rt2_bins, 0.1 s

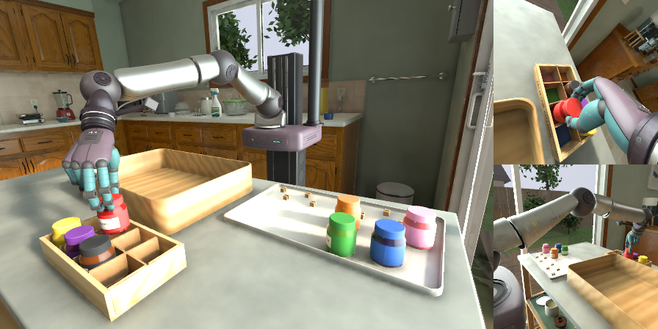R 802 65 114, -1 0 -100, 71 70 0, 38, tips 15 20 124, 24 72 126, 6 73 125, -10 43 56, -22 42 51. Base. Camera 1013 546 298, -78 -56 -27, -57 82 -5

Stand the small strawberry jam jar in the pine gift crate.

0 128 128 121 128 127 127 196 128 128 128 128 128 128 128 128 128 128 128 128 128 128 128 128 128 128
